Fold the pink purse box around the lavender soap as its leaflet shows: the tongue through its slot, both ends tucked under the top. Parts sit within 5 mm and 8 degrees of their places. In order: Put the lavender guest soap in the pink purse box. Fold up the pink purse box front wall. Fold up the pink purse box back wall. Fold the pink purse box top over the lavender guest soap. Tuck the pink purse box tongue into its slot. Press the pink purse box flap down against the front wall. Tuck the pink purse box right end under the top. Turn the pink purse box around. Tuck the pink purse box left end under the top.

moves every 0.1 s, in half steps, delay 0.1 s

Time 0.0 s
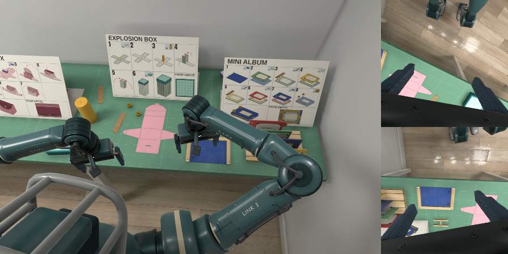C558 R503701355500600500402500481110e558637304 L427697335500600501402500480110e356659320

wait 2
R503500500500502500500
R510498498500504500500
R516498498501508501500
R523498497501512501500e512508481
R527500495501514501500e515508476
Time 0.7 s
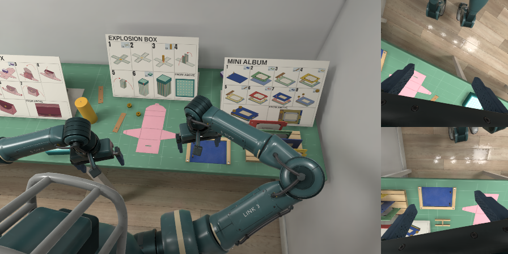C558 R505700354499600501401499484110e560638303 L427697335500600501402500480110e356659320

R528500494500516503500e518514476
R532500492500518503500e522522474
R534502491500520506500e522528474
R532506489499522507500e525532471
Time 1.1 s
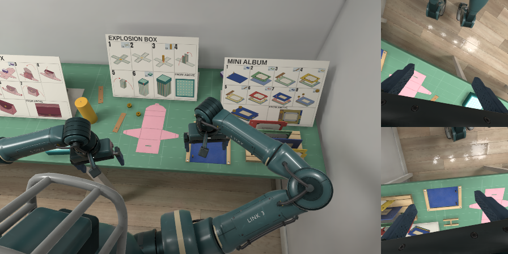C558 R511700353497600501400497496110e564642297 L427697335500600501402500480110e356659320

R528510488499522507500e524536473
R524514487499522507500e521540476
R518516487497520509500e521546478
R511518486496518510500e519552483
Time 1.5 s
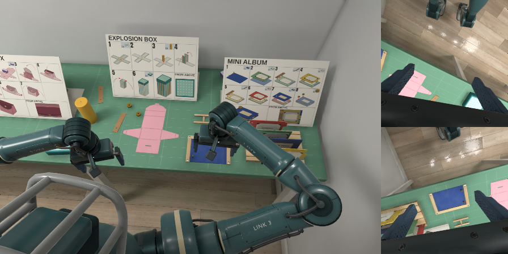C558 R517703350492600501401492512110e569650291 L427697335500600501402500480110e356659320

R503522486493516510500e515556493
R494524489493514510500e511556500
R486524492493512510500e509558505
R476522493495508509500e505558515
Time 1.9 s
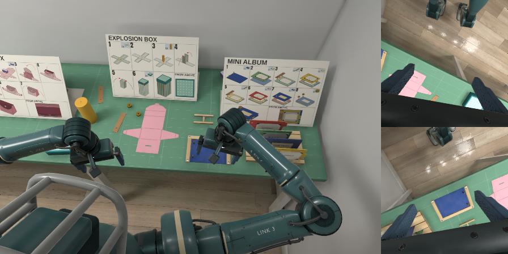C558 R518707348484599499404484525110e572662289 L427697335500600501402500480110e356659320

R469520495495504509500e499556527
R463518498493502507500e495556531
R459514499e489548540 Le499498499
R453510502496498501500e485536547
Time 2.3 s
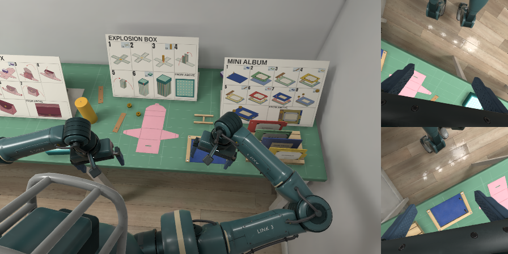C558 R512712347477597495407480530110e572674294 L427697335500600501402500480110e356659320

R449504501499494499500e480530553
R451502502500492497500e477522553
R455500501500492494500e477514550
R459496502501492493500e474506550
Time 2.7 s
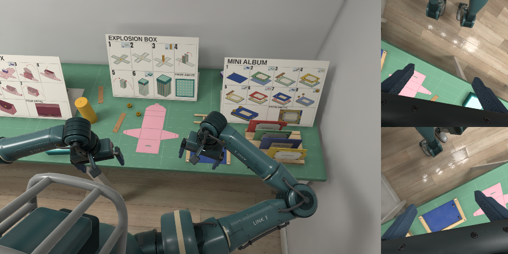C558 R501713347478597492406481527110e568681304 L427697335500600501402500480110e356659320

R462494502503492491500e474498547
R465492502504492490500e473490546
R469490503505494489500e473486543
R476492502505494489500e477488536
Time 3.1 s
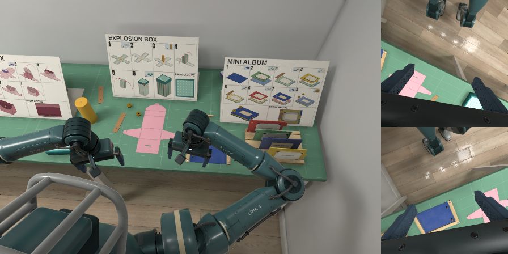C558 R493712347485599493403487521110e562681315 L427697335500600501402500480110e356659320

R479492502505494489500e477486533
R483490503507496490500e481480526
R486490503505496491500e481484523
R490494502504498493500e488484516
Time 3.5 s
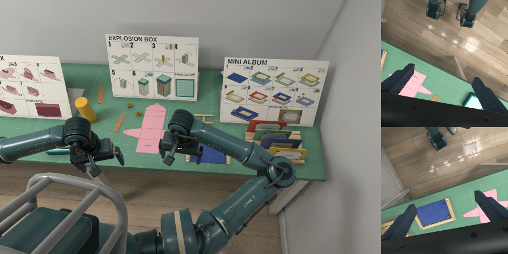C558 R488710348495600497402495517110e557677322 L428697335500600501402500480110e356659320

R493496502504498493500
R496496501
R497498500
R500498500501500499500
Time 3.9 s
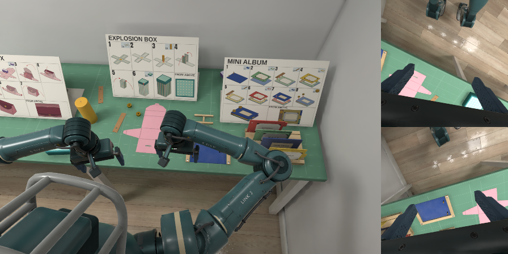C558 R486709348499600500401500515110e555675325 L427697335500600501402500480110e356659320

hold
hold
hold
B501500498
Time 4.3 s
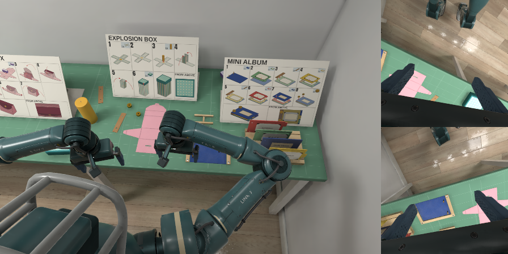C558 R486708348500600500401500515110e555675325 L427697335500600501402500480110e356659320

B503499492
B507497483
B511496474
B515495466
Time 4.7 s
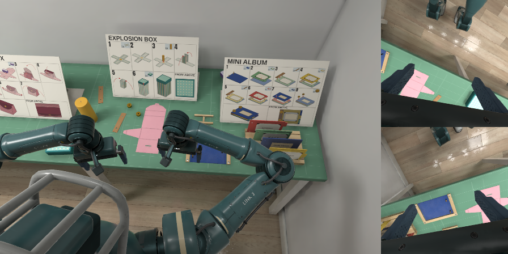C558 R490708349500600500402500518110e557675324 L431697337500600501401501484110e358659324

B517493459
B520492452
B523491445
B526490439
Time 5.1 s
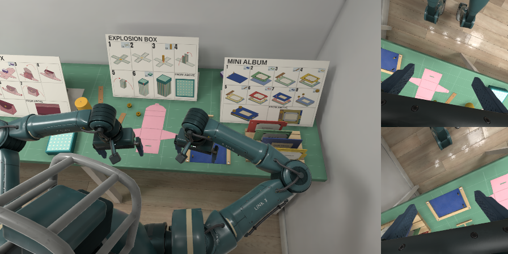C558 R504708350500600500405500531110e566675318 L444697347500600501400500497110e369659341

B528489434
B530488429
R500500500 B531487424
B532486421
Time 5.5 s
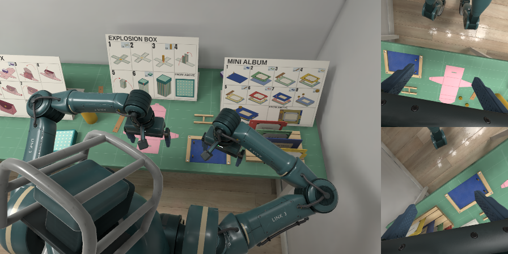C558 R526708349500600500413500550110e580675305 L467697358501600501401500517110e391659367

B533485419
B534485418
B534485417
B534486417
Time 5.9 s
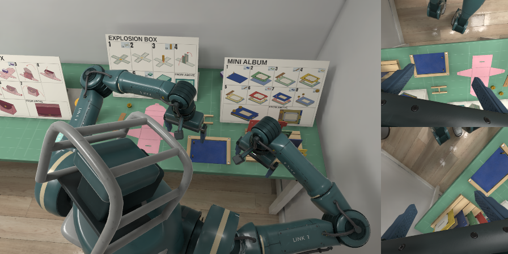C558 R552708341500600500428500569110e593675285 L497697364501600500409500541110e425659391

B534486418
B533486420
B532486423
B530487427
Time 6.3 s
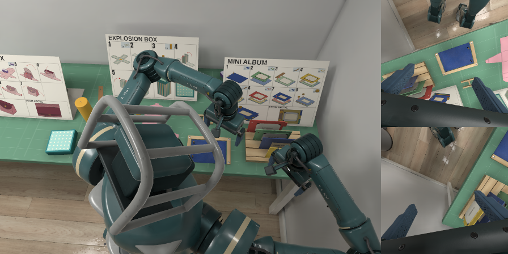C558 R575708327500600500447500585110e602675263 L527697363501600500421500562110e464659407

B528488431
B526490436
B524491442
B522492449
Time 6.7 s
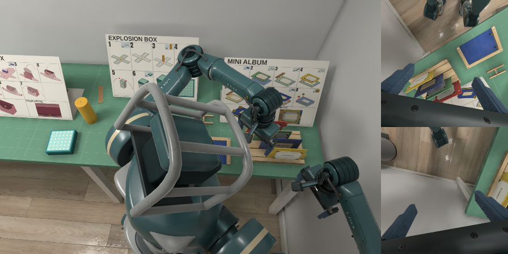C558 R591709312500600500465500594110e604675243 L551697356501600500435500576110e500659412

B519493456
B515494464
B512495472
B509497480
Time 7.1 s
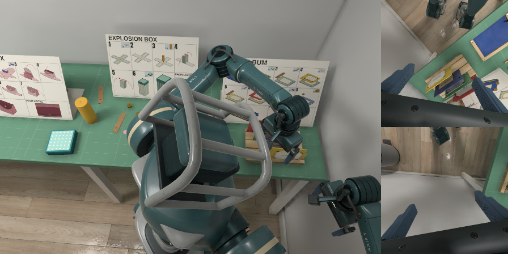C558 R599709301500600500477500597110e603675230 L565697350501600500445500584110e523659412

B505498488
hold
hold
hold
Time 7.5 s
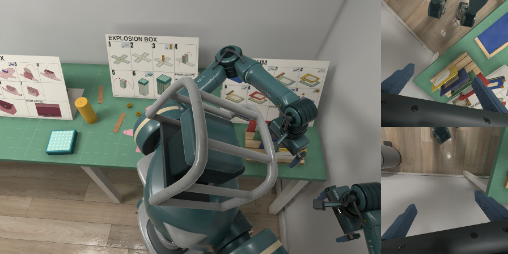C558 R601708298500600500480500598110e603675225 L569697348501600500448500585110e530659411

hold
hold
hold
L495498523500494500460e480484515
L488494550500484500460e458478535
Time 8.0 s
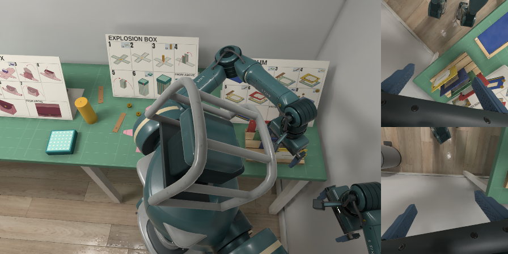C558 R601708298500600500480500598110e603675226 L569697348501600500448500585110e530659411

L478490584500474500460e436484552
L472488609500466500460
L469486625500462500466
L467484629501460501500e402500556
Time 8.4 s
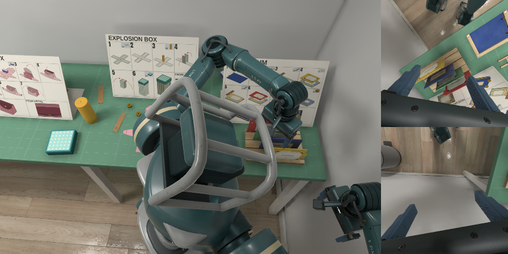C558 R601708298500600500480500598110e603675226 L565695365501600500434501575083e517656421

L467484629501458501500e400488543
L467486629501458501500e403492534
L467486629501460501500e413504527
L467486629501460501500e425510520
